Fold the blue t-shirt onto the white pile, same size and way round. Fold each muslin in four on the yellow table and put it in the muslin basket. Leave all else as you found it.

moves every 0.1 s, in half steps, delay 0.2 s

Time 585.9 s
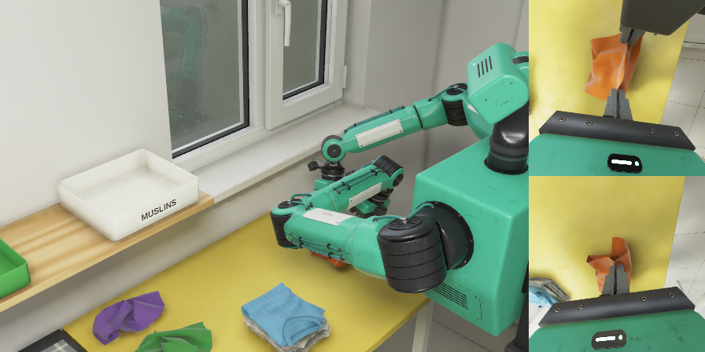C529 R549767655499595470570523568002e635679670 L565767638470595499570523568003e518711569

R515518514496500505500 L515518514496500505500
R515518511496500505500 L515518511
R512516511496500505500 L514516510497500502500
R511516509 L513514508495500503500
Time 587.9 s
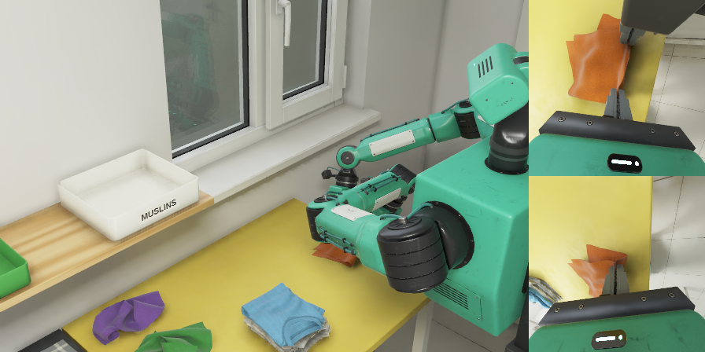C529 R558779664491592462567534566002e647690671 L573778646462592492568534565003e538714578

R497474495505500497500 L495474493503500498500
R495472493504500495500 L495472493505500497500e480486499
R495468493504500495500 L495470493504500495500
R494468492504500495500 L493470490504498495500
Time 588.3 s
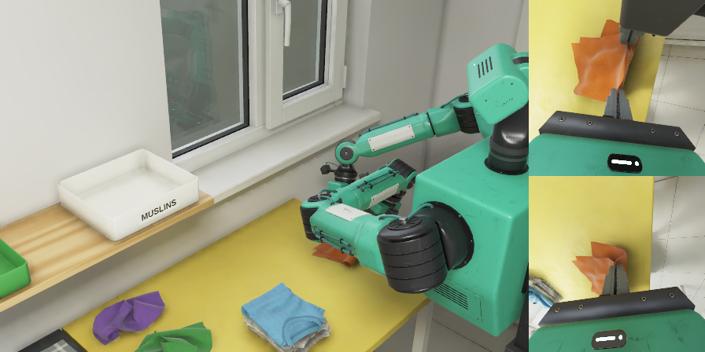C529 R557774663493593465568530567002e646686672 L573773646464593494568531566003e535712577

R492468488505500497500 L492468488504498495500
R490466490507500495500 L492466488505500494500
R489464488505500494500 L489466488505500494500
R487464485505500494500e476478497 L488466486505500494500
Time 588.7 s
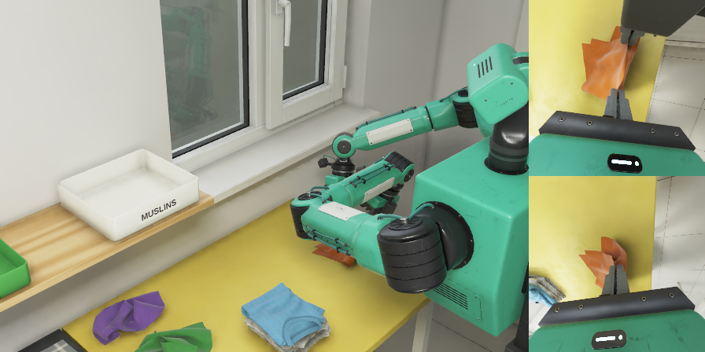C529 R555767662496595468569526568002e644682672 L571766644467595497569526567003e529710576

R484464484505500494500e471474496 L486464483505500494500
R482462481505500494500 L482464481505500494500e463486484
R480462478505500494500 L478464479505500494500e458472485
R477464477507500495500 L477466474505500494500e455464485
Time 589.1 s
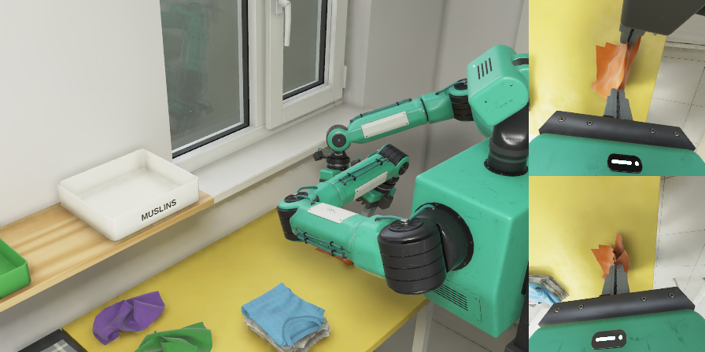C529 R552760659501596471570520568002e640676671 L568759642472596502570519568003e521709573

R476468475507500493500 L476466475505500494500e455472480
R476468475507500493500 L475468474505500494500
R475472474505500494500 L474472472505500494500
R473472475507500495500 L475476474504500495500
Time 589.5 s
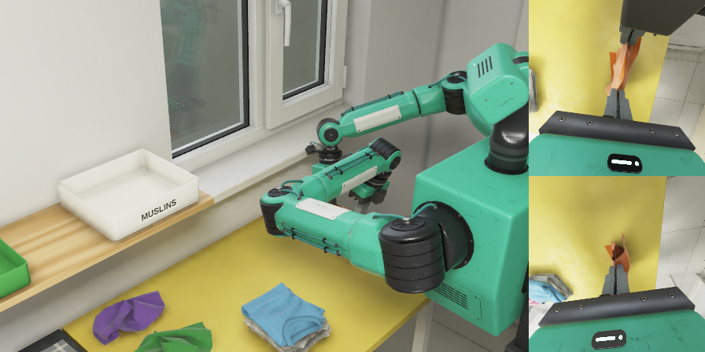C529 R547752654506597476571513569002e634670670 L563751637476597506571513569003e511702569

R472476473505500497500 L475478474504500495500
R474478472503500498500 L475478474
R475480474502500496500 L474480472502500496500
R474482472503500498500 L474482472
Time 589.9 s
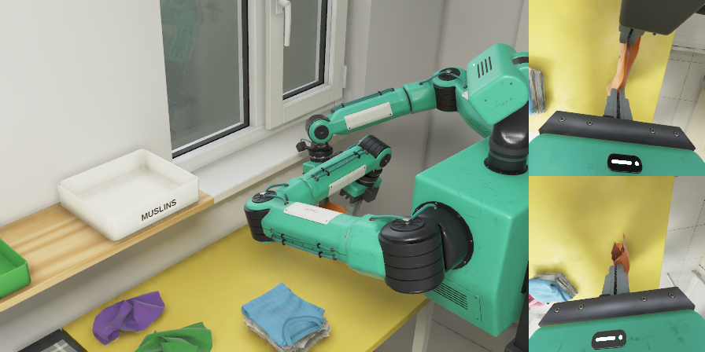C529 R541747649509597480572508569002e626667667 L557746632480598510572507569003e503702563

R472482473503500498500e461490483 L474484472502500499500
R473482475503500498500e463486482 L474484472502500499500
R475484474503500498500 L474484472502498496500
R475488474 L475486474
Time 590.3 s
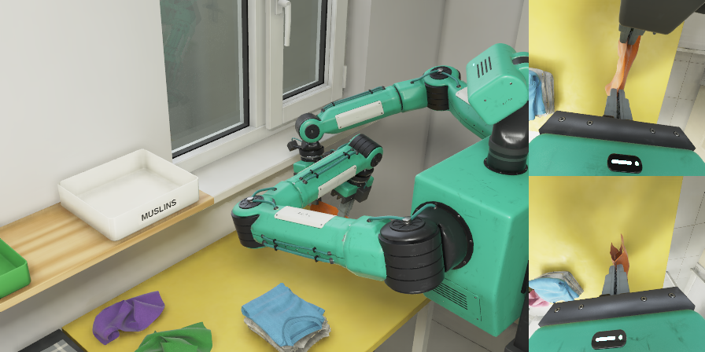C529 R535743644511598481572505570002e619665664 L551743626482598512572505569003e496701556

R476488475502500499500 L477488477502500499500
R477490477503500498500 L477490477502500499500
R478492479 L478492479502500499500e475492471
R480492478502500499500 L481494479502500499500
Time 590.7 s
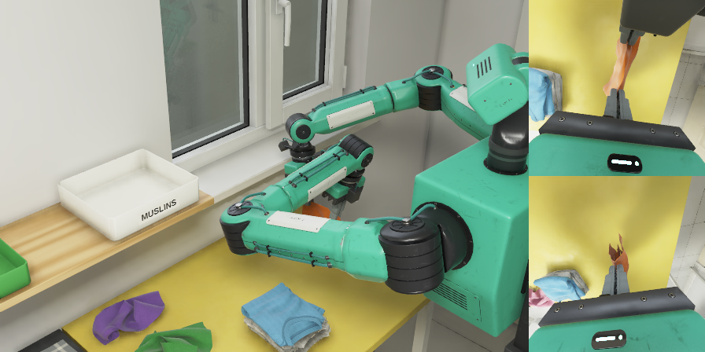C529 R529741639513598483572503570002e613663661 L545740621484598513572503570003e490701550

R482494481502500499500 L482494481501500497500
R484496484 L486496483
R487496487502500499500 L488496486
R492498488 L490496490502500499500
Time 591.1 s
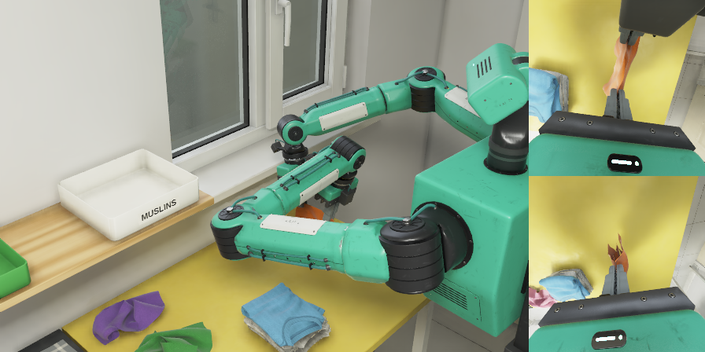C529 R525740635514598484572501570002e607663658 L541739617485598514572501570003e486700544

R497498492 L494498492
hold
hold
hold
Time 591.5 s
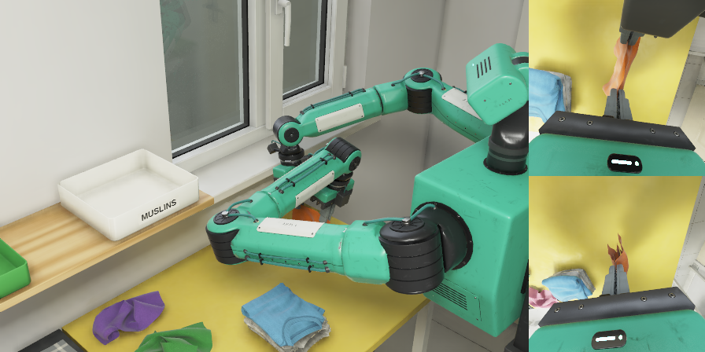C529 R523740633514598485572500570002e605663656 L539739615486598515572500570003e484700541

hold
hold
hold
hold
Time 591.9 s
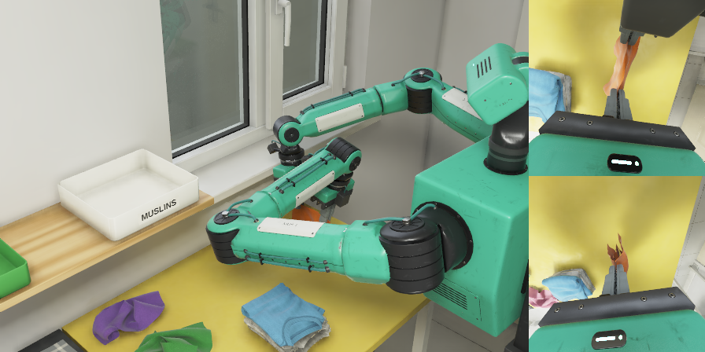C529 R523740633514598485572501570002e605663656 L539739615486598515572500570003e484700541

hold
hold
hold
R502498499500500500540
R502498499500500500540
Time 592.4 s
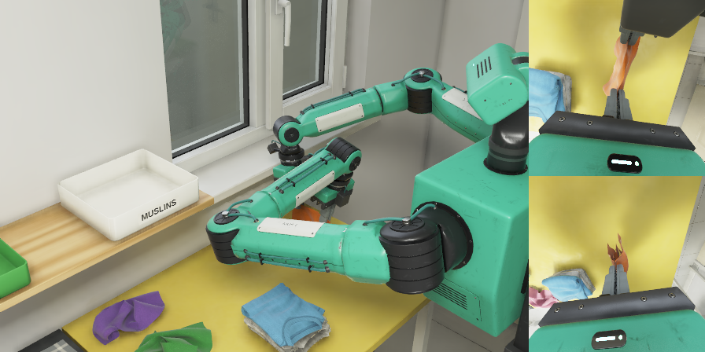C529 R523740633514598485572500570002e605663656 L539739615486598515572500570003e484700541

R502498499500500500540
R502498499500500500533
hold
hold
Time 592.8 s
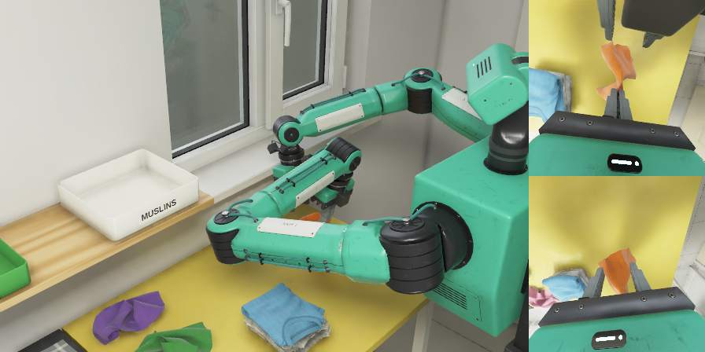C529 R523740633514598485572501570059e605664656 L539739615486598515572500570003e484700541

hold
hold
hold
hold
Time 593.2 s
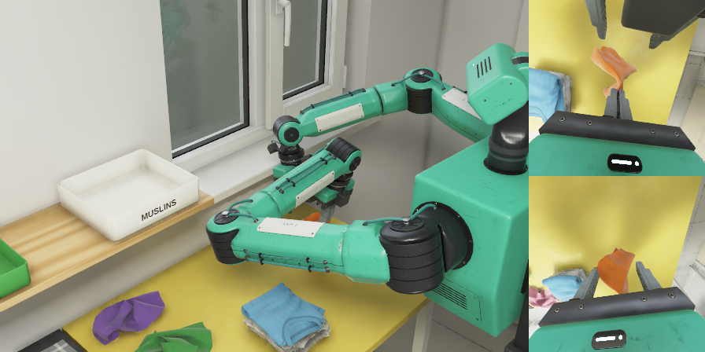C529 R523740633514598485572501570069e604664656 L539739615486598515572500570003e484700541

hold
hold
hold
hold
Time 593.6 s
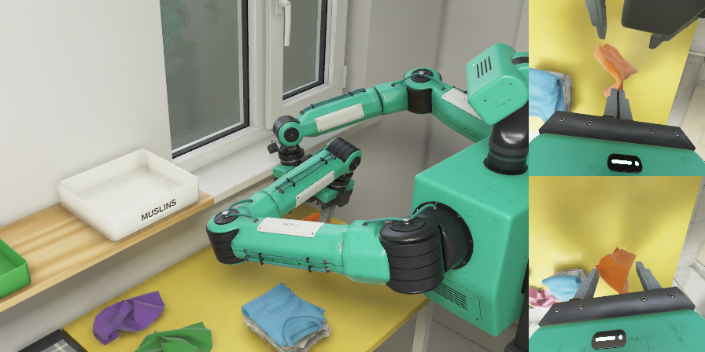C529 R523740633514598485572501570069e604664656 L539739615486598515572500570003e484700541

hold
hold
hold
hold
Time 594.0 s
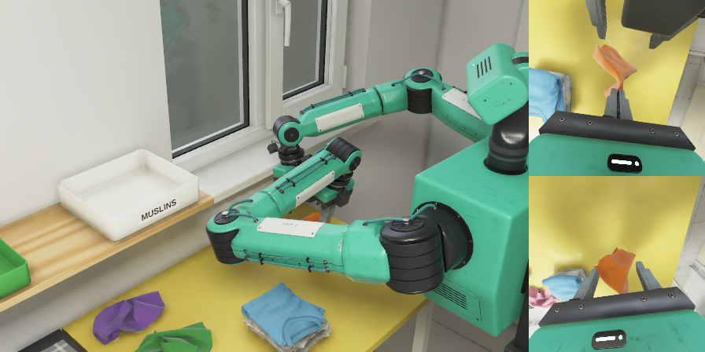C529 R523740633514598485572501570069e604664656 L539739615486598515572500570003e484700541

hold
hold
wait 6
R495494506500500500470e490496492
R489488515
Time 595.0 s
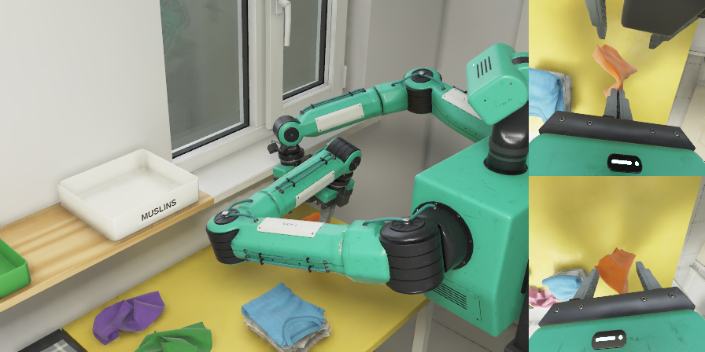C529 R523740633514598485572501570069e604664656 L539739615486598515572500570003e484700541

R484484523
R482484527
R483484531
R487486531
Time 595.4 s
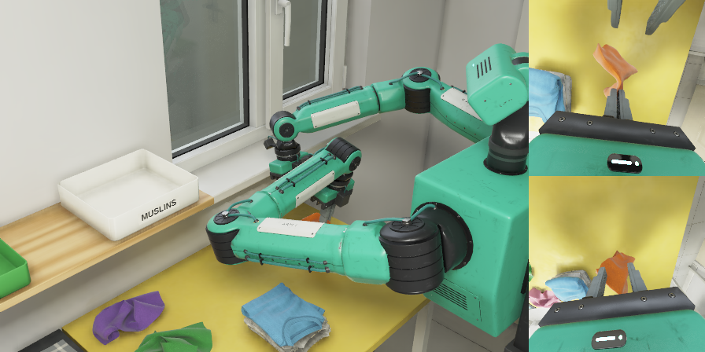C529 R520737637514598484572501570039e603663655 L539739615486598515572500570003e484700541

R493490529504508502500
R501494526507516503500
R510498529508522504500 L503502501498500501500
R518500534509526506500e525486515 L505508504
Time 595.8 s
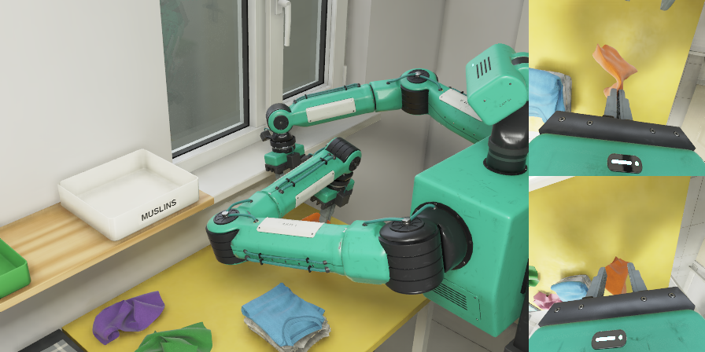C529 R517735644513598485575500567039e601663654 L539739615486598515572500570003e484700541

R524500539511528505500 L506514505498500504500
R528498541511530505500 L506516505498500504500
R535500544511530505500 L507518507498500504500
R539500546512530506500 L507520510496500505500
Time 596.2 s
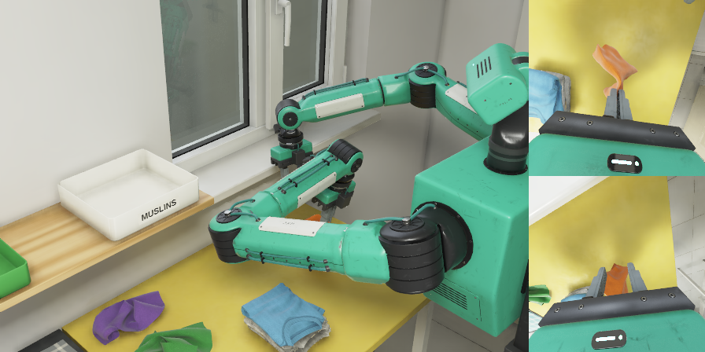C529 R521735652507599490586498550039e607660657 L540741616484598513572502570003e485700542

R542500544510532508500e546488522 L511520512496500505500
R544502543509532506500e544488518 L512520514496500505500
R543502541507530503500e539490514 L513522515496500505500
R543504538503530501500 L515522519496500505500
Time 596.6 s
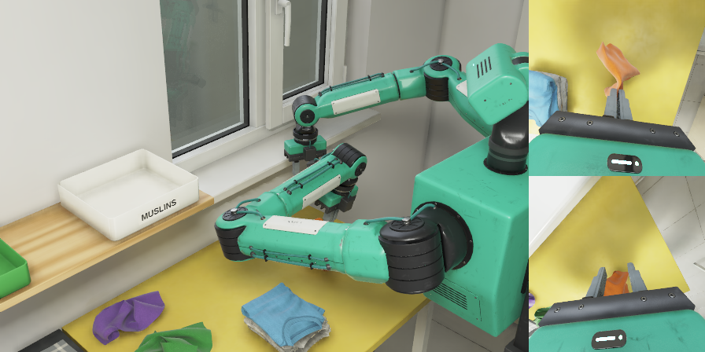C529 R530736662501600497596500528039e618657663 L541746619481598510572507570003e488702546

R543506538503532501500 L519522521496500505500
R546508539502532499500 L519522521496500505500
R545510537500530500500 L519524521496500505500
R542512537500528500500e531506510 L519526521496500505500
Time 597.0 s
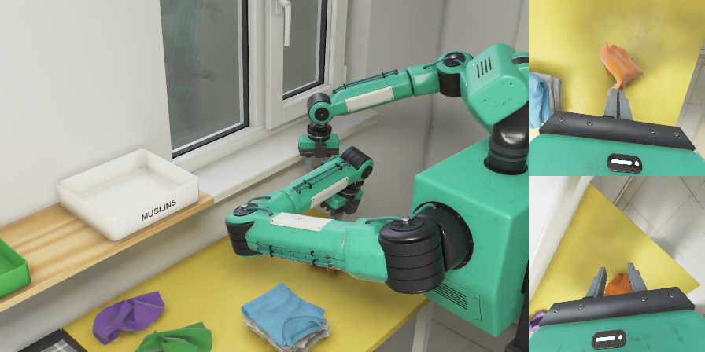C529 R539738671500600500600500504039e628656666 L545752624477597507571512569003e493703552

R540512533500526500500e525502507 L520526522496500505500
R538512530500526500500 L519524524496500505500
R538512530500524500500 L519526521
R534512528500520500500 L519526521497500502500
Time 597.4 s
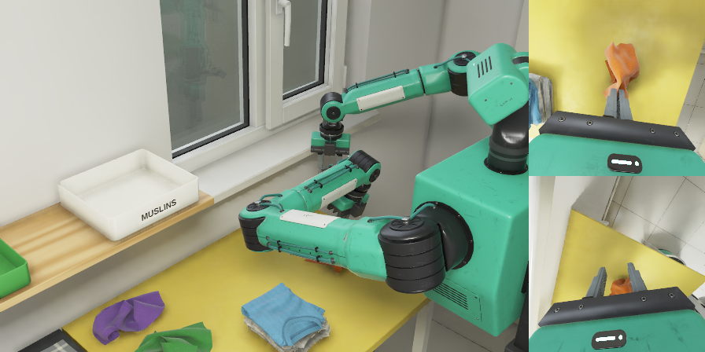C529 R548741679500600500599500483039e636656668 L549758629473596503570517569003e500705558

R530510526502518499500 L520526522496500505500
R525510522502518499500 L520524522496500505500
R521508517500514500500 L520524522498502504500e535502527
R518506512500510500500 L520522522498502504500
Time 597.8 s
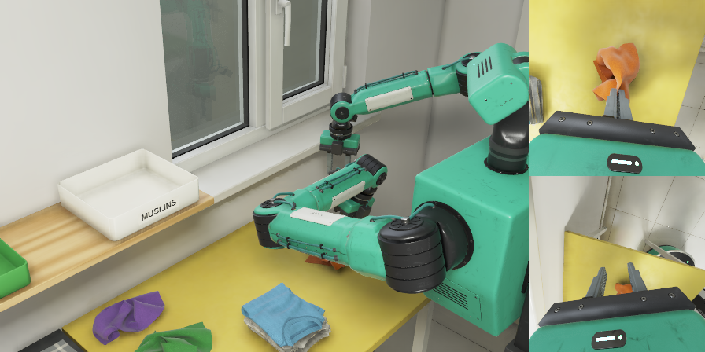C529 R556744686500600500595500467039e642658670 L554764635470596500570522568003e507707564

R512502506500506500500 L519520521498500504500
L519522521
L518520519498500501500
L518518519498500501500
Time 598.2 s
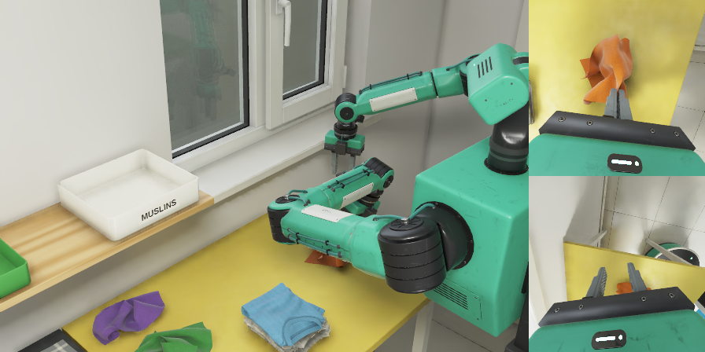C529 R559745689499600500592500461039e645659671 L558769640468595498569525567003e515708569

L518516519499500503500
L517516518499500503500
L516514516499500503500
L512512514
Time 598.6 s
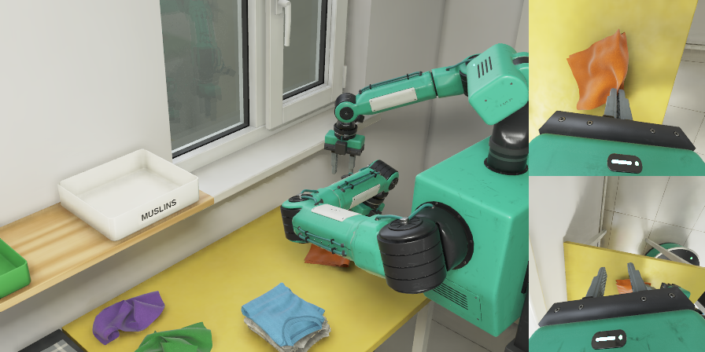C529 R559745689500600500592500461039e645659671 L562774645466594496569527567003e523710573

L511510512498500501500
L511508512
L511506509
L508504504
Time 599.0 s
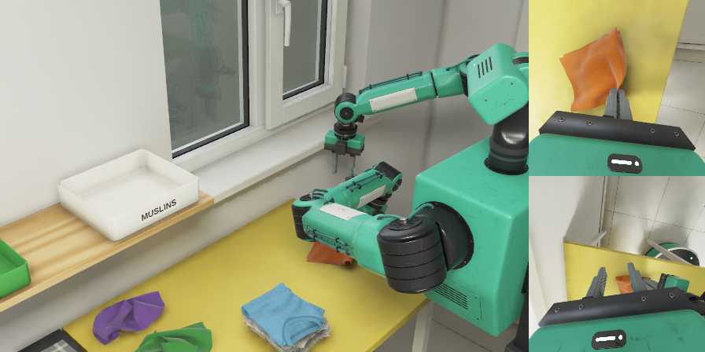C529 R559745689500600500592500461039e645659671 L565777648465594495568529567003e530711576

L504502502
hold
hold
hold
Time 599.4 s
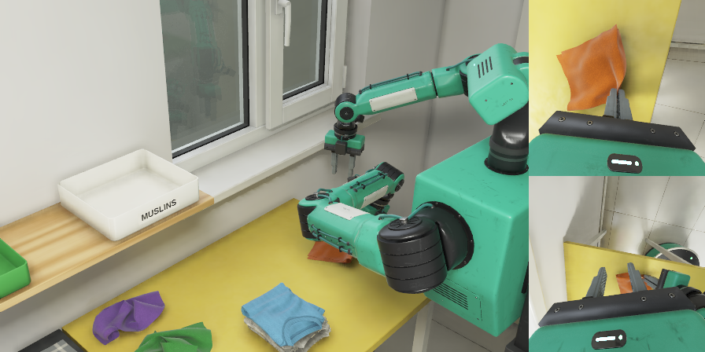C529 R559745689500600500592500461039e645659671 L566778650465594495568529567003e533711577

hold
hold
R499498496
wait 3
L497488495
L494478492503500498500
L493472493505500497500e475484495
L492468491504500495500
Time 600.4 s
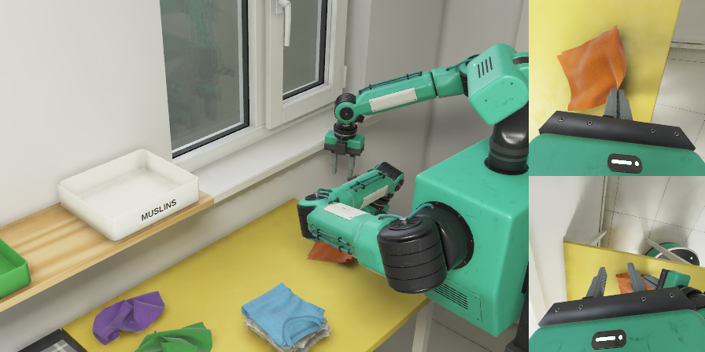C529 R559745689500600500592500461039e645659671 L566778650465594495568529567003e532711577

L490464490504500495500
L489460488505500494500
L487456487507500493500
L484454487507500493500
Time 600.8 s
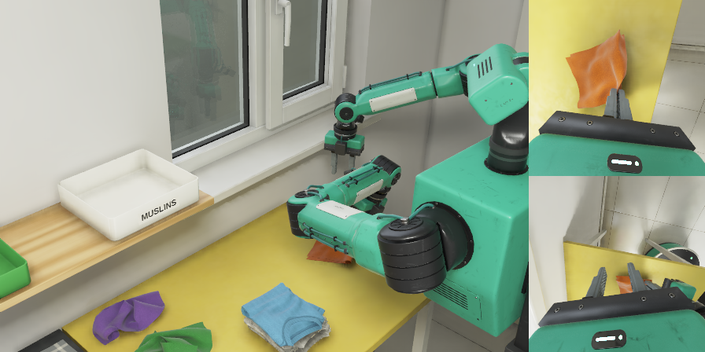C529 R559745689500600500592500461039e645659671 L564771648468595498569524568003e526708575

L483452485507500493500
L481450486507500493500
L478446486505498494500
L477444484504496495500e467472487
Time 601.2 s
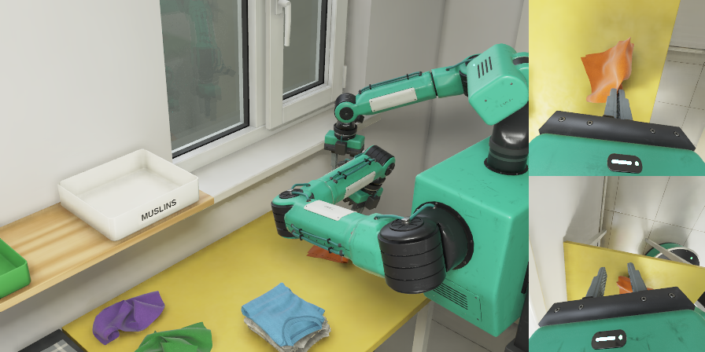C529 R559745689500600500592500461039e645659671 L561761646474596504571517569003e517706571

L476440483505496497500e469474487
L473440482505496497500e469480483
L469438480504494495500e469478483
L468434481504494495500e468474481
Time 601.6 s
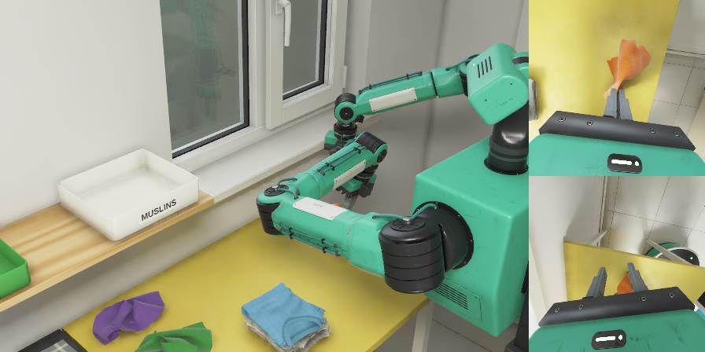C529 R559745689500600500592500461039e645659671 L556749643477597507570511571003e509701567

L465436481504494495500e465464481
L462434480505494497500e461446478
L462432480505494497500e460446474
R499496496 L462432480504496495500e464456472
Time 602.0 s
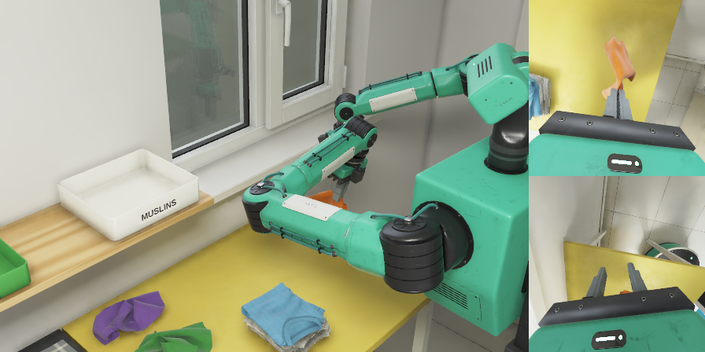C529 R559745689500600500592500461039e645659671 L548735639481598510567506574003e501694563

Re489498498 L458434481504494495500e468448471
L456432482503494498500e469442473
Re492498498 L454428483502494499500e476444475
L455428485500494500500e483434478
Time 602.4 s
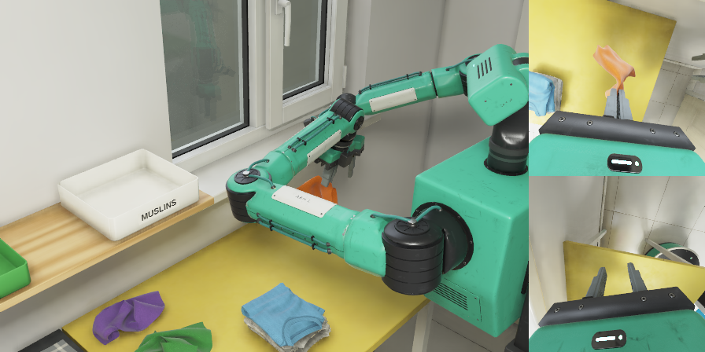C529 R559745688500600500592500461039e645658671 L540721636483598513564501577003e492683557

L452426487500494500500e483432475
L451430485500492500500e486450476
L449426489500492500500e489436474
L447428490500494500500e492438474
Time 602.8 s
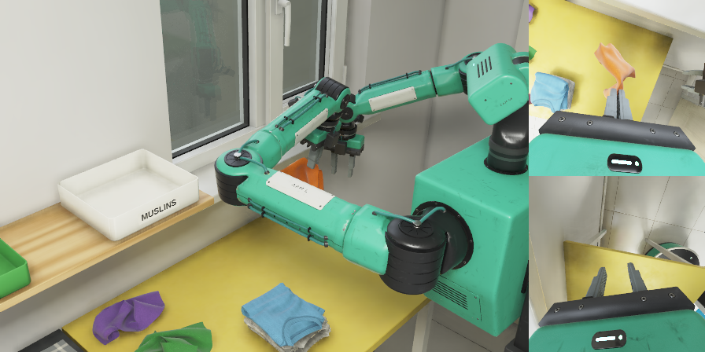C529 R559745688500600500592500461039e645658671 L530705633483598513561500579003e487668551

L447430490500494500500
L446432491500494500500e496458481
L444434492498494501500e500442476
L443436491500494500500
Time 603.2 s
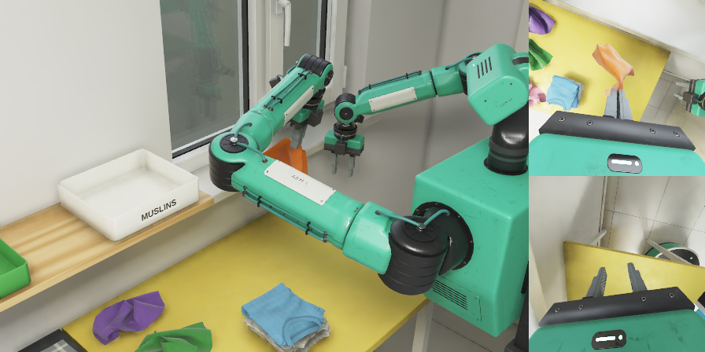C529 R559745688500600500592500461039e645658671 L518690631483598512557500582003e485656545

L443440491500494500500
L443446491501494502500
L443452491501494502500e501474487
L443456491500494500500e506460484
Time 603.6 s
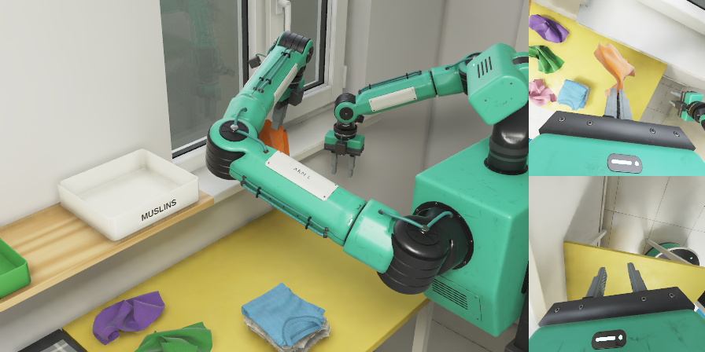C529 R558745688500600500592500461039e645658671 L506676630483598511553500585003e484647540

L443460491500494500500e506466488
L443462491501494502500e504484495
L441466492501494502500e504490499
L441470492500494500500
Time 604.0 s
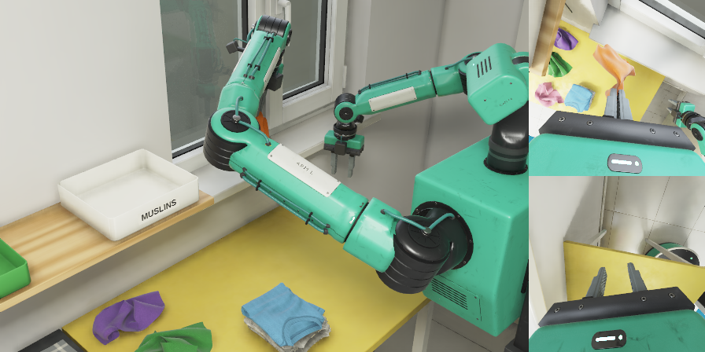C529 R558745688500600500592500461039e645658671 L493667629482598510549500587003e485640536

L442470494500494500500
L445472494501494502500
L447474493
L447478493498496501500
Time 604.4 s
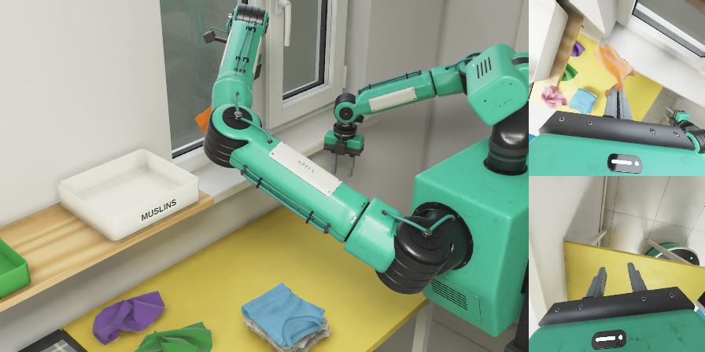C529 R558745688500600500592500461039e645658671 L480660628482598509546500589003e485637535

L449480493498494501500
L453482496
L456484496501496502500
L458486495501496502500
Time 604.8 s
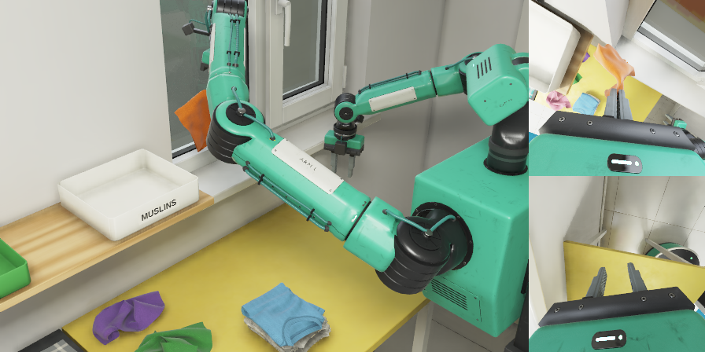C529 R558745688500600500592500461039e645658671 L468655627481598508542501591003e487636536

L462488494
L468490495501498502500
L472490495501496502500
L478492496
